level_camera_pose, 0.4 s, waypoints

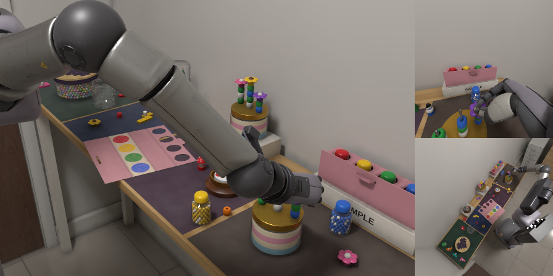R 171 471 675, 5 72 70, 100 -1 -6, 0, tips 14 32 103, 14 44 104, 5 37 61, -8 34 54. Base. Camera 609, 0 47 88, 100 -1 0
R543618419505572570600499494000t500500500i500500500m500500500r500500500 B500500500

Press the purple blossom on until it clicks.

R542620418505572569600500493000t500505498i501495498m500500494r500500497
